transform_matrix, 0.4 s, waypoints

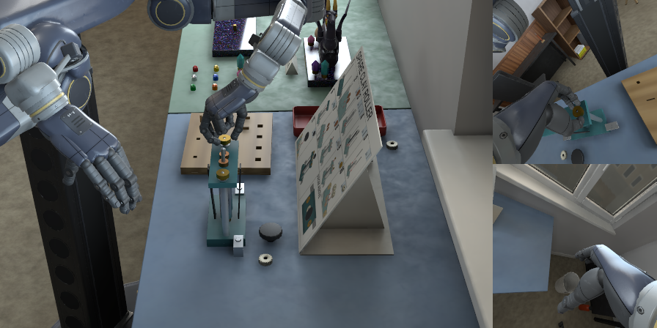R 362 -470 387, 0 0 -100, 100 0 0, 96, tips 15 -12 123, 21 106 124, 4 106 125, -13 107 122, -28 104 102. L 310 16 183, 0 0 -100, 80 60 0, 22, tips 17 -29 123, 24 -66 124, 6 -66 125, -10 -42 56, -22 -41 51. Base. Camera 1014 -1256 1100, -38 73 -56, 90 44 -3
right matrix: 0.000 1.000 -0.002 0.362 1.000 0.000 0.001 -0.470 0.001 -0.002 -1.000 0.387; gripper: 0.096; thumb: 0.015 -0.012 0.123; index: 0.021 0.106 0.124; middle: 0.004 0.106 0.125; ring: -0.013 0.107 0.122; little: -0.028 0.104 0.102
left matrix: -0.604 0.797 0.001 0.310 0.797 0.604 0.004 0.016 0.002 0.003 -1.000 0.183; gripper: 0.022; thumb: 0.017 -0.029 0.123; index: 0.024 -0.066 0.124; middle: 0.006 -0.066 0.125; ring: -0.010 -0.042 0.056; little: -0.022 -0.041 0.051
base: 0.000 0.000 0.000

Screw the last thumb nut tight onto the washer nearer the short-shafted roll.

right matrix: 0.000 1.000 -0.002 0.361 1.000 0.000 0.003 -0.471 0.003 -0.002 -1.000 0.386
left matrix: -0.997 0.081 -0.003 0.310 0.081 0.997 0.001 0.016 0.003 0.001 -1.000 0.183; gripper: 0.021; index: 0.023 -0.065 0.124; ring: -0.011 -0.042 0.057; little: -0.021 -0.041 0.052
